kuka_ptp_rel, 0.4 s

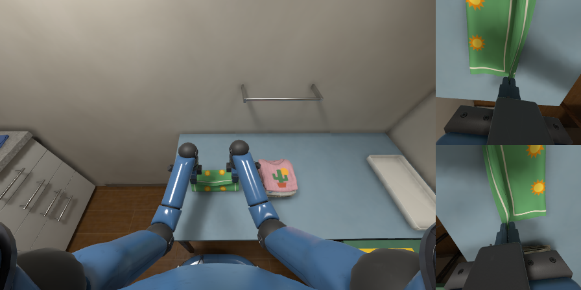R joints -17 16 90 1 -110 -73, 497 -85 92, -8 0 -100, 100 0 -8, 6. L joints -13 14 91 1 -109 -77, 492 120 81, -8 0 -100, -100 0 8, 2. Torso joints 737. Base. Head 0 52. Camera 106 0 856, 62 0 -78, 0 -100 0

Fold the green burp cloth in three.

R: PTP_REL {A1 1.89, A2 9.36, A3 -17.58, A4 1.10, A5 3.49, A6 -1.81}
R: GRIP(4.1)
L: PTP_REL {A1 1.36, A2 8.58, A3 -15.50, A4 0.94, A5 1.90, A6 -1.25}
L: GRIP(0.0)
